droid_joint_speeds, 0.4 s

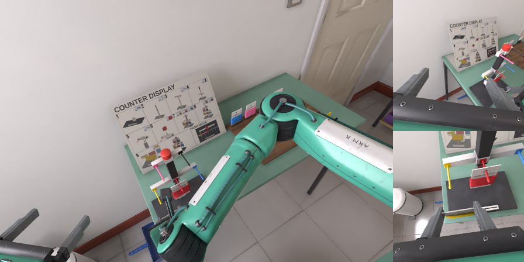R joints 91 -12 -98 105 51 -97 112, 451 201 923, 64 5 -76, 8 -100 0, 55. L joints 7 47 38 132 -97 83 -12, 479 411 1100, 79 -46 -40, -53 -84 -9, 110. Torso joints 576. Base. Camera 196 164 1515, 64 -21 -74, -42 -90 -11

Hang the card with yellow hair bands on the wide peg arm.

[-0.01, -0.01, 0.01, -0.20, -0.02, 0.11, -0.16, 0.57, 0.00, 0.00, 0.01, 0.00, 0.00, 0.00, 0.00, 0.00, 0.000, 0.000, 0.000, 0.000]
